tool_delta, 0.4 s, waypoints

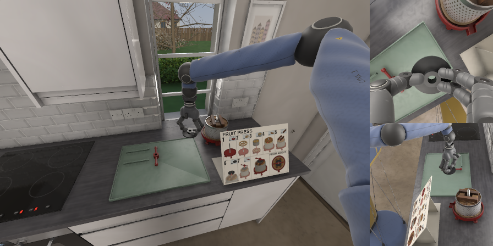R 29 516 629, 2 100 -2, 90 -3 -44, 25, tips 0 -25 158, 15 23 160, -15 23 161. Base. Camera 1624, 0 58 81, 100 0 0

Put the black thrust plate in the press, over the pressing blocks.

R635560456500501473486t500515492i500486494m500486493 B500500500
